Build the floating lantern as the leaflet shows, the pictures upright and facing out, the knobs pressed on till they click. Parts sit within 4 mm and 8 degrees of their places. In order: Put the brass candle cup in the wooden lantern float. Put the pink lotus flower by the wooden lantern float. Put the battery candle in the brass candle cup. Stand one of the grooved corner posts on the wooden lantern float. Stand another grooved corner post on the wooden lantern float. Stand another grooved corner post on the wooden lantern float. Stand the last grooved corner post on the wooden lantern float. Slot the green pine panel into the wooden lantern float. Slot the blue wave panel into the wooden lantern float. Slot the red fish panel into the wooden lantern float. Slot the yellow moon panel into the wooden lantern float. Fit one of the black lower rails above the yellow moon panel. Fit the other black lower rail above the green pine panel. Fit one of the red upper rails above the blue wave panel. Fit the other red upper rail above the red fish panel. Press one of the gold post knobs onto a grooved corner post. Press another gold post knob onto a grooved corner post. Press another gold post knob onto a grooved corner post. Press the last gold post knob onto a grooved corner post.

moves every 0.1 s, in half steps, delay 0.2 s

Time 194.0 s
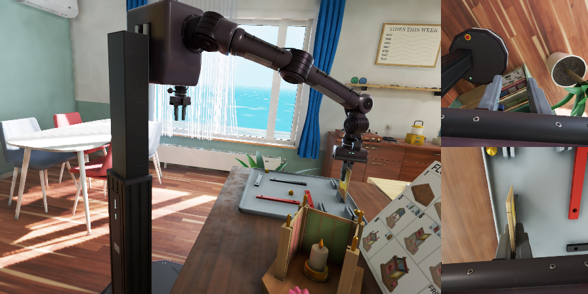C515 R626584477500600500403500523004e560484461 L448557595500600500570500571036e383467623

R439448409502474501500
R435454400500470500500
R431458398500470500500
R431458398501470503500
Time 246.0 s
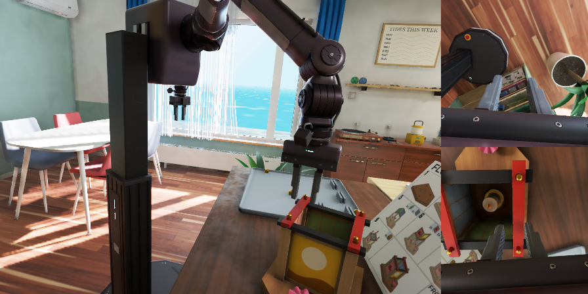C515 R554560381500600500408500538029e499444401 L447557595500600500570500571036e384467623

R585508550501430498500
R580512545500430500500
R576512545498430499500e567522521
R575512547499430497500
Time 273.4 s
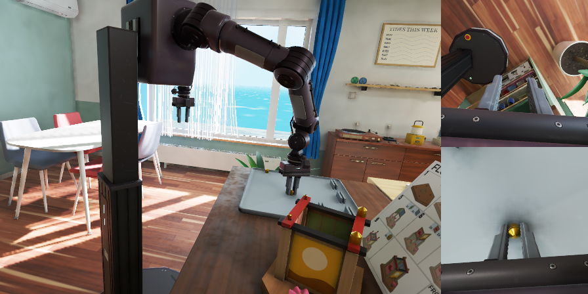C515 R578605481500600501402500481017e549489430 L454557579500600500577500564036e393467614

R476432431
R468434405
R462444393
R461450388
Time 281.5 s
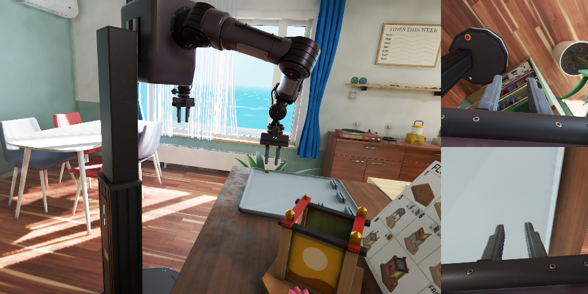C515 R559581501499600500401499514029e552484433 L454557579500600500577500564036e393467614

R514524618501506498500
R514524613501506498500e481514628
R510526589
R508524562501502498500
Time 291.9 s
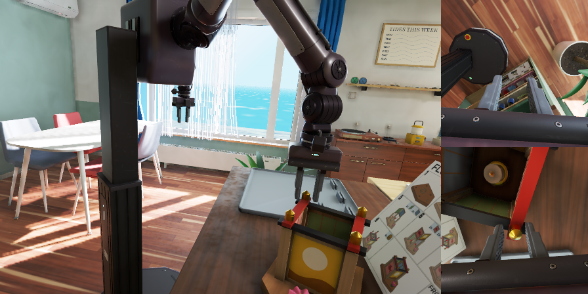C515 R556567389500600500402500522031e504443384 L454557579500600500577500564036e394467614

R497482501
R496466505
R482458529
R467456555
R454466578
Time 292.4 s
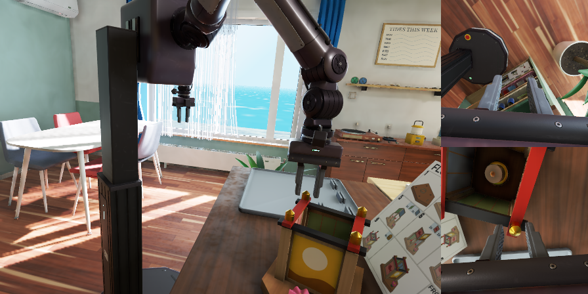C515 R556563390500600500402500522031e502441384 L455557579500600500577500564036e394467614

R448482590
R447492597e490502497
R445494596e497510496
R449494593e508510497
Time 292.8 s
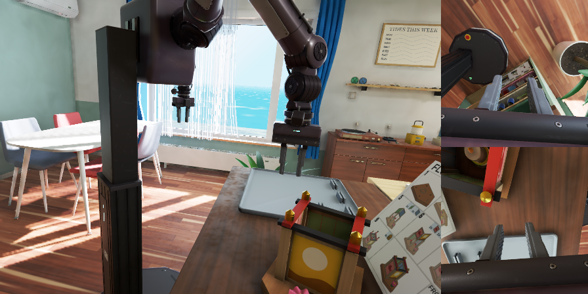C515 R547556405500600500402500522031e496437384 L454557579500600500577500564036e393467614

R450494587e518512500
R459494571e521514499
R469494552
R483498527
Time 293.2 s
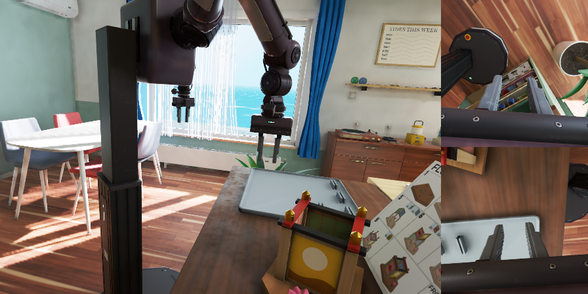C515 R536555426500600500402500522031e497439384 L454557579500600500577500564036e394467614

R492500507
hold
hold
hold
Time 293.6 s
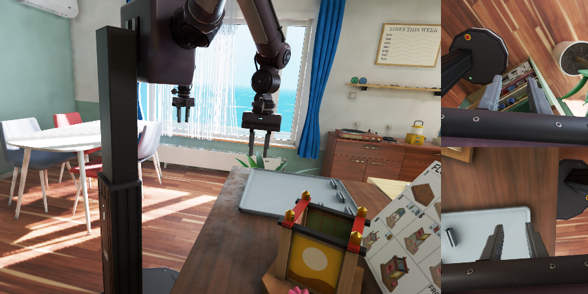C515 R532555433500600500402500522031e500440384 L454557579500600500577500564036e394466614

hold
R500500500
hold
hold
hold
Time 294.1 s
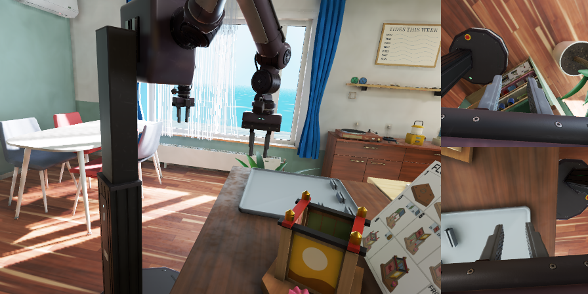C515 R532555433500600500402500522031e500440384 L454557579500600500577500564036e394466614

hold
hold
hold
hold
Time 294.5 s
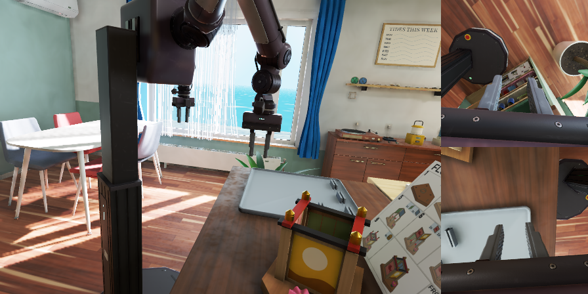C515 R533555433500600500402500522031e500440384 L454557579500600500577500564036e394466614

hold
hold
hold
hold
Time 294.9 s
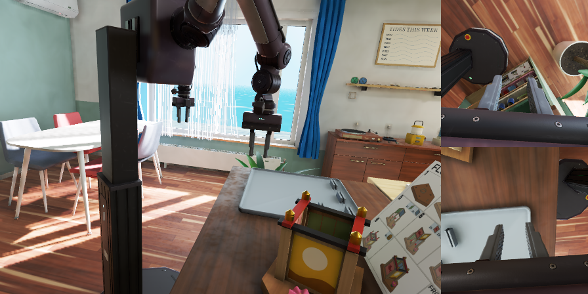C515 R533555433500600500402500522031e500440384 L454557579500600500577500564036e394466614

done
